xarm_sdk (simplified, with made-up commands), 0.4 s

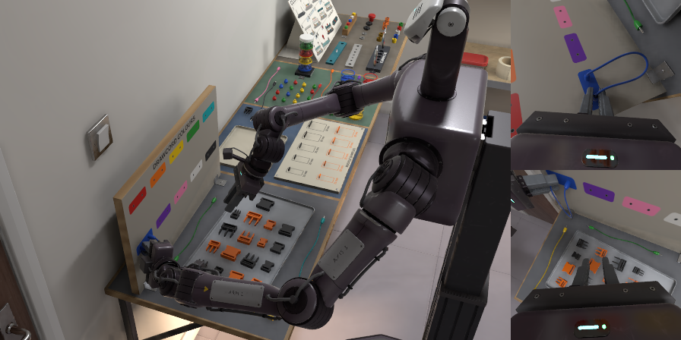R 533 24 174, 46 25 -85, 46 -89 -1, 24. L 691 220 134, 74 -61 -29, 1 43 -90, 10. Base. Camera 46 1151 1276, 27 -73 -63, -94 -34 0
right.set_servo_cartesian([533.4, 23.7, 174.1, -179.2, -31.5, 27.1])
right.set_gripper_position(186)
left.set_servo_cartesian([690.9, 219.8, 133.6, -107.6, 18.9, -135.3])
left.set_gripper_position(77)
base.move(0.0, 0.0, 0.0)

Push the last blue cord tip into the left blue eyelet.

right.set_servo_cartesian([532.7, 23.5, 174.4, -179.2, -31.6, 27.1])
left.set_servo_cartesian([690.7, 219.2, 134.3, -107.6, 18.9, -135.3])
left.set_gripper_position(186)
base.move(0.1, -0.1, 0.0)
